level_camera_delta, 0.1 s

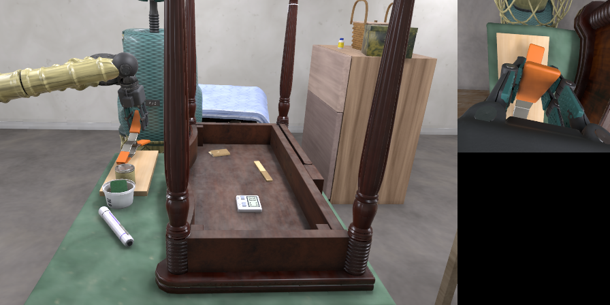R -327 418 1356, 8 96 26, 98 -4 -17, 37. Camera 1457, 1 36 93, 100 -4 0

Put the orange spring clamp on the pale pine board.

R498519502499499501491
